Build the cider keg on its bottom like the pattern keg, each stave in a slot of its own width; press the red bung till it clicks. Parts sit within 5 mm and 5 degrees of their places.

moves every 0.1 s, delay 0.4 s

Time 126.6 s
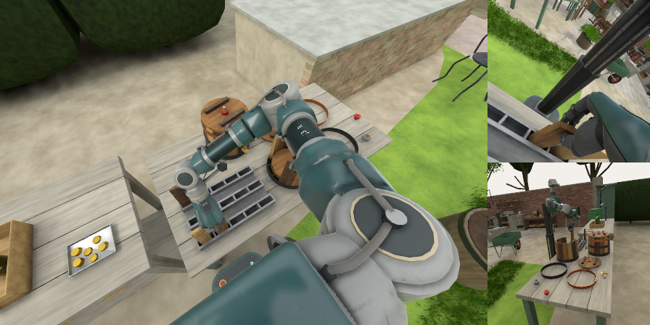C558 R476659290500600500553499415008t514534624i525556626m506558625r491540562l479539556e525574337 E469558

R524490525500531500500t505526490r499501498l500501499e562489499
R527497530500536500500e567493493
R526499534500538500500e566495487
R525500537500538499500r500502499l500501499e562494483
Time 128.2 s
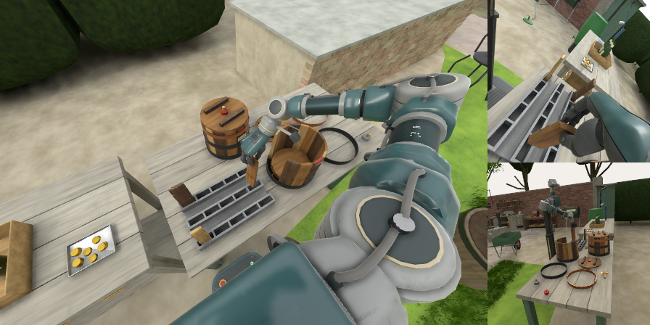C559 R509642344499600498413499451008t514534625i525556626m506558625r490542556l478541551e589558319 E469558

R521512529501518500500
R517512523501515499500
R513509517501512500500
R510506512501508500500
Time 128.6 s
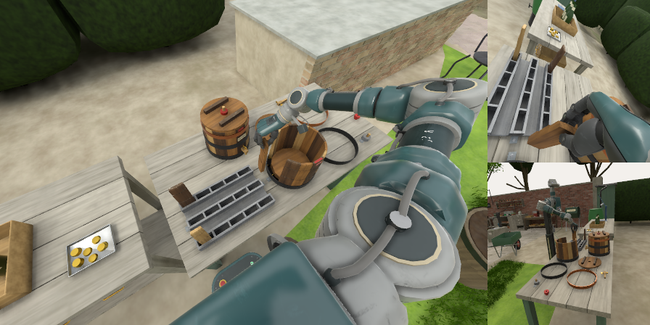C559 R522644364499600498400498493008t514534625i525556626m506558625r490542556l478541551e593557315 E469558

R506503507500505500500
R503501502
hold
Rt506527489r499501499l500501499
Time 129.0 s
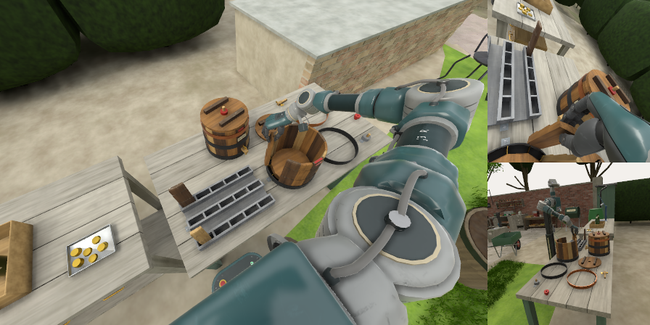C559 R530649375498600498401499516008t514534625i525556626m506558625r490542556l478541551e592558316 E469558

R499498498
hold
hold
R499498498
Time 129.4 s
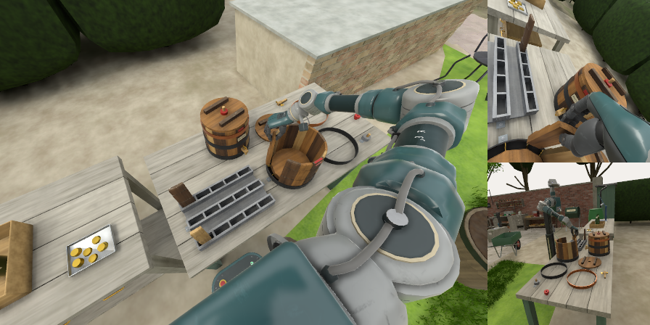C559 R532650377498600498402499521008t514534625i525556626m506558625r490542556l478541551e592559316 E469558

hold
R499498498
hold
hold
